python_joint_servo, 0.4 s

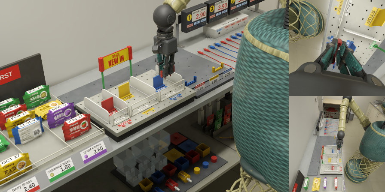R joints 134 17 53 123 -60 -54 -6, 536 45 126, 0 -1 -100, 100 -4 0, 10. Torso joints 614. Camera -571 1155 975, 64 -57 -52, -68 -73 -4
arm.servo_j([2.334, 0.292, 0.929, 2.147, -1.042, -0.948, -0.098])
arm.gripper.move(0.010)
torso.move(0.614)

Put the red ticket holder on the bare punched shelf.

arm.servo_j([2.306, 0.098, 1.044, 2.005, -0.955, -0.966, -0.026])
arm.gripper.move(0.007)
torso.move(0.613)
